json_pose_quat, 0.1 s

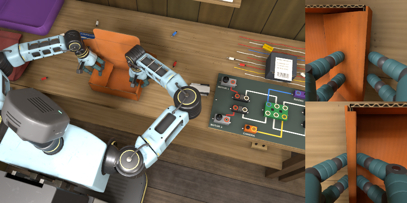R 491 -121 53, 0 -1 -100, 0 100 -1, 3, tips 18 -13 131, 19 6 130, -19 5 130, -19 -14 131. L 491 97 70, 0 -22 -98, -1 98 -22, 31, tips 18 24 131, 19 -23 130, -19 -23 131, -19 24 131. Base. Camera -65 -378 1181, 38 14 -91, 26 -96 -4
{"right": {"position": [0.491, -0.121, 0.053], "rotation": [0.000, -0.002, 1.000, -0.003], "gripper": 0.003, "thumb": [0.018, -0.013, 0.131], "index": [0.019, 0.006, 0.130], "middle": [-0.019, 0.005, 0.130], "ring": [-0.019, -0.014, 0.131]}, "left": {"position": [0.491, 0.097, 0.070], "rotation": [0.001, -0.005, 0.994, -0.110], "gripper": 0.031, "thumb": [0.018, 0.024, 0.131], "index": [0.019, -0.023, 0.130], "middle": [-0.019, -0.023, 0.131], "ring": [-0.019, 0.024, 0.131]}, "base": [0.000, 0.000, 0.000]}

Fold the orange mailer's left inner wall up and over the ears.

{"right": {"position": [0.491, -0.122, 0.053], "rotation": [0.000, -0.002, 1.000, -0.001], "gripper": 0.000, "thumb": [0.018, 0.011, 0.118], "index": [0.019, -0.028, 0.104], "middle": [-0.019, -0.027, 0.105], "ring": [-0.019, 0.024, 0.106]}, "left": {"position": [0.491, 0.093, 0.045], "rotation": [0.000, -0.005, 1.000, -0.008], "gripper": 0.030}}
